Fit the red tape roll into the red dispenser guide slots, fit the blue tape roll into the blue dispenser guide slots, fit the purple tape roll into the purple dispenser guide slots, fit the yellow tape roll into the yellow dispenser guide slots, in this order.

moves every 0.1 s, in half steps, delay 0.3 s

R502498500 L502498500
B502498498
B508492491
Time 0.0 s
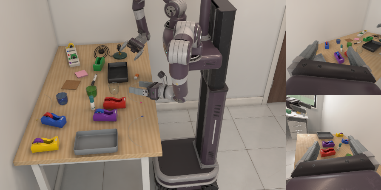C536 R467717644456507410417458537094e487645700 L479708546410507542543526587094e527639499

R499500504 B517483483
B525474474
B532466467
L492500509 B538460461
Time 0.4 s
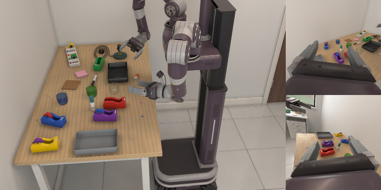C536 R466717646455507411418457538094e486644702 L477708548410507544544526586094e524639501

B543455456
B545452453
B546451451
B545451452
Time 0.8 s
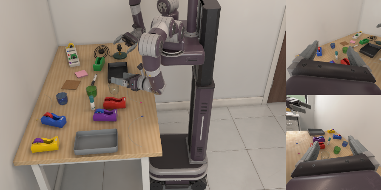C536 R455717666447507415422458545094e481645721 L458708568415507551551526582094e500639517

B543453454
B539458459
B535464464
B528471471
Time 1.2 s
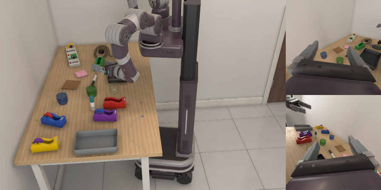C536 R440717704435507425430458557094e475644749 L427708606424507564564526573094e466639545

B521479479
B512488487
hold
hold
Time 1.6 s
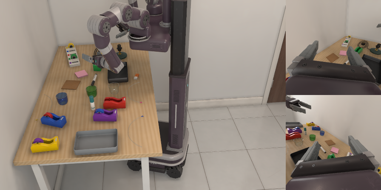C536 R435717729428507431436458564094e474644772 L412708633430507571570526566094e443639570

hold
hold
hold
hold
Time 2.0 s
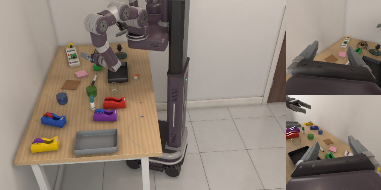C536 R435717732427507433437458565094e474644777 L411708636431507572571526565094e438639575

hold
hold
hold
R502504500e500506500 L502504500e500506500
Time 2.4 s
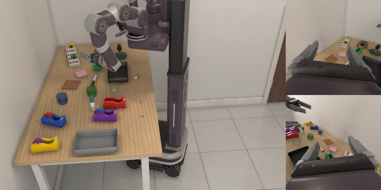C536 R434717732427507433437458565094e474644777 L410708636431507572571526565094e438639575

R502518500e500518500 L502516500e500518500
R502532500e500534500 L502532502e500534500
R502544500e500546500 L502544500e500546500
R502554500e500556502 L502554500e498556498
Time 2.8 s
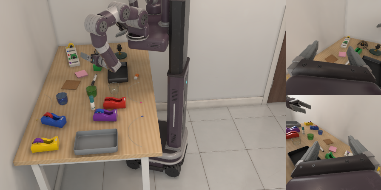C536 R434718732427507433437458565094e474645777 L411709636431507572571526565094e438639575

R502554500e500554502 L502552500e498554500
R502548500e500548500 L502548500e500550500
R502544502e500544500 L502544500e500546500
R502544502e500544500 L502544500e500544500
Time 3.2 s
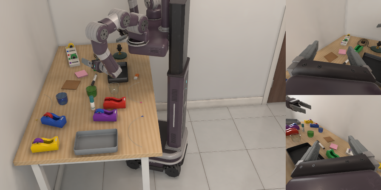C536 R434729732427507432437458565094e474654777 L411720636431507572571526565094e438649575

R500544500e500544500 L502544500e500544502
R500542500e500544500 L502542500e500544500
R502538500e500538500 L502538500e500538500
R502530500e502530498 L502528500e502528502
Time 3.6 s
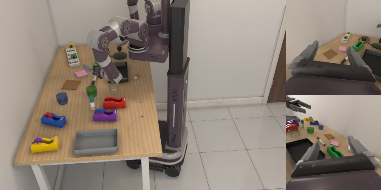C536 R434738732427507433437458565094e474664777 L411729636431507572571526565094e438659575

R502516500e503518496 L502516500e501516504
Re500504498 Le500506502
Re500502500 Le500500500
hold
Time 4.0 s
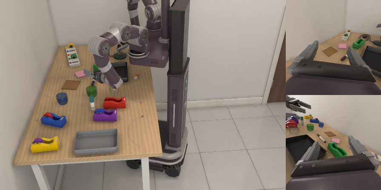C536 R434746732426507433437458565094e474673777 L411737636431507572571526565094e438667575

hold
L500500500500500500460
L495502493494498499460
L488506486488494498470
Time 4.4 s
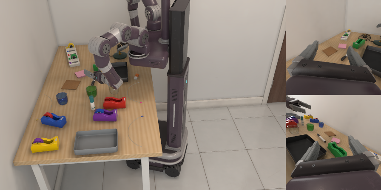C536 R434746732427507433437458565094e474673776 L411737636431507572571526565094e438668576

L483510477482490497500
L479512468477488494500
L475512457471484491500
L472514451467482491500
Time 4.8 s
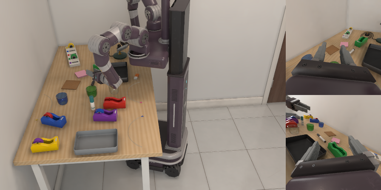C536 R434746732427507433437458565094e474673776 L409738634429512570570529566046e438666576

L473512445467482491500
L475510441467484489500
L478508438468484487500
L480504434468482487500
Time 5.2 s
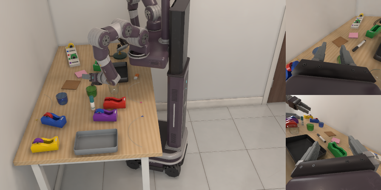C536 R434746732427507433437458565094e474673776 L403742625424530557565539566046e439658578

L485500433468482487500
L489498429468482485500
L492496426468482483500
L494492424471482481500
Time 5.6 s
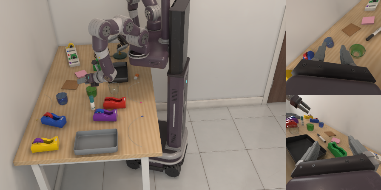C536 R434746732427507433437458565094e474673776 L398743611422548539561548563046e440648582

L498488423471480481500
L502484423473480479500
L507482422473478477500
L511478421475478478500
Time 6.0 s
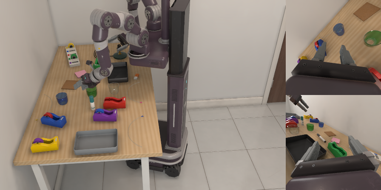C536 R434746732427507433437458565094e474673776 L396743595425564517560554559046e443638588

L515474423478478476500
L517472424480476474500
L520470426482474475500
L523468431484474473500
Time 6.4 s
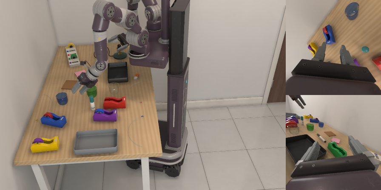C536 R434746732427507433437458565094e474673776 L398739579435576494560555558046e446629594

L524468437490472474500
L525468445494470475500
L522470455500470476500
L514476466506470477500
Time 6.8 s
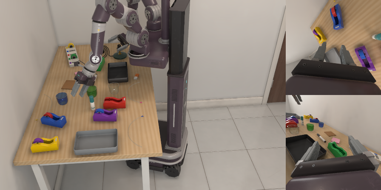C536 R434746732427507433437458565094e474673776 L402734564453585475559551562046e450622600

L502486476513468482500
L490498488518468489500
L471512503525474496500
L453524515528478503500
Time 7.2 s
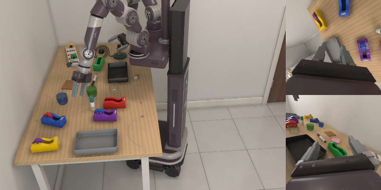C536 R434746732427507433437458565094e474673776 L406729556474591468552541575046e450620603

L435536524531482511500
L424544528532486517500
L416550529529492523500
L412550528528496527500
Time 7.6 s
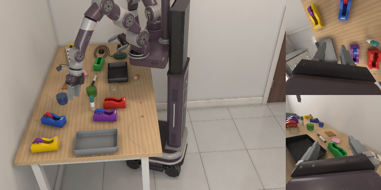C536 R434746732427507433437458565094e474673776 L398732557481597482537524590046e445624600

L413548526526500529500
L417544523522502528500
L430536519516504527500
L445530515513504522500
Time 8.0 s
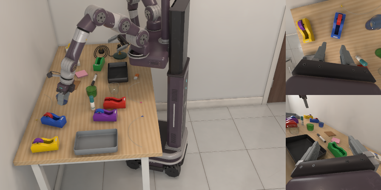C536 R434746732427507433437458565094e474673776 L382742562470595499529510595046e436635594

L458522511511504518500
L468516509508504515500
L479512505504502513500
L487508504503502509500
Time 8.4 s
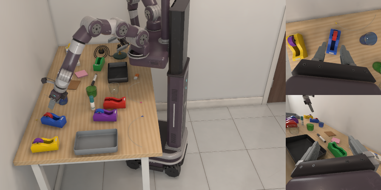C536 R434746732427507433437458565094e474673776 L365751567453587513530502595046e429648590

L491504503503502505500
L493502503501502504500
hold
hold
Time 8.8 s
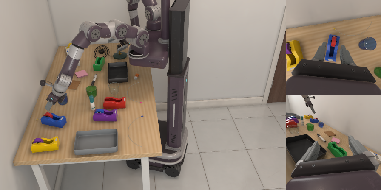C536 R434746732427507433437458565094e474673776 L361753568447583517531500595046e427653588

hold
L502498500
L502500500
L497510504
L491520507
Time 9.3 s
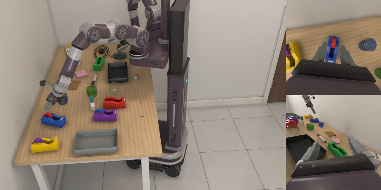C536 R434746732427507433437458565094e474673776 L360754569446582518532500595046e427655588

L482534511
L477546515
L475546514500502500500
L478540511
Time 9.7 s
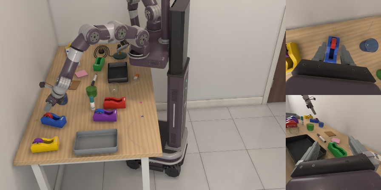C536 R434746732427507433437458565094e474673776 L358756569446582518532500595046e426657588

L483530507
L487520506
hold
L500500502
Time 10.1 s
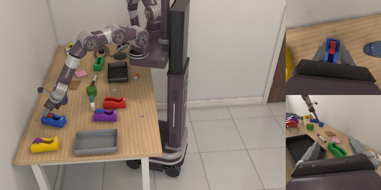C536 R434746732427507433437458565094e474673776 L353766572447582519533500594046e422666589

hold
hold
hold
hold
L504496501
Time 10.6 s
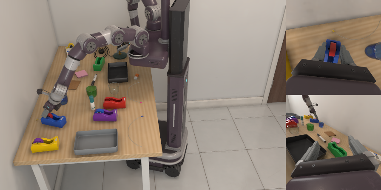C536 R434746732427507433437458565094e474673777 L351769572446582519533500594046e420670589

L504494501
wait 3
L502498502500500500460
L502498502500500500460
L502498500500500500472
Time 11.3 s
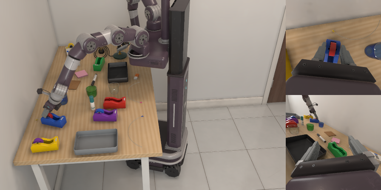C536 R434746732427507433437458565094e474673777 L352769572446582519533500594046e420669589

hold
L504490501
L502478500
L502458502
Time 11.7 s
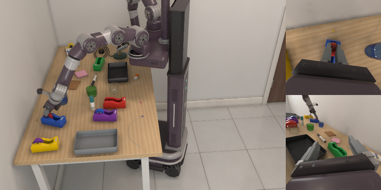C536 R434746732427507433437458565094e474673776 L351769572446582519533500594018e420669589

L504440503
L508420503500498500500
L513404504501494496500
L535408512501492494500
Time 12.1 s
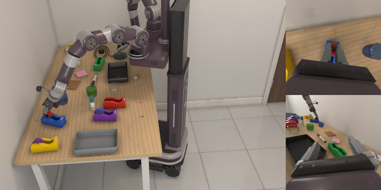C536 R434746732427507433437458565094e474673777 L351763572446582519533500594018e421666590

L565430523501492494500
L590458531499492494500
L604482533499492494500
L610498532501492492500
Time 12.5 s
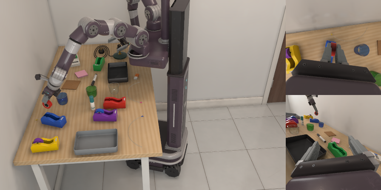C536 R434746732427507433437458565094e474673776 L356745574447583516528500596018e426650593

L613504529501492492500
L616504523499492492500
L616502521499492492500
L616502521501490494500
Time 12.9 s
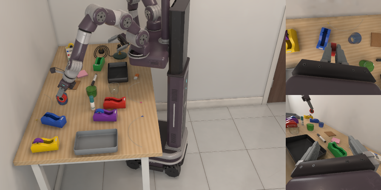C536 R434746732427507432437458565094e474673776 L377742580449585512522499598018e436635597

L616502521501490494500
L615502525499492492500
L613502529499492492500
L609504538499492492500
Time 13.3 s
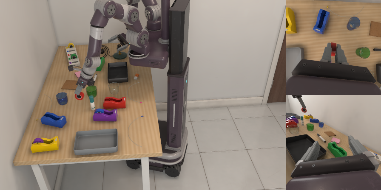C536 R434746732427507432437458565094e474673776 L401742584451587508515499599018e447629600

L606504548499490492500
L596506556501490492500
L583514560501492494500
L566528555501494494500
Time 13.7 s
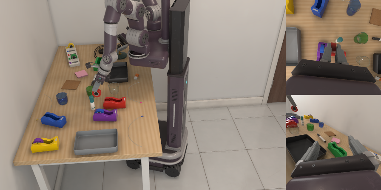C536 R434746732427507432437458565094e474673776 L421742590454589505510499600018e460624604

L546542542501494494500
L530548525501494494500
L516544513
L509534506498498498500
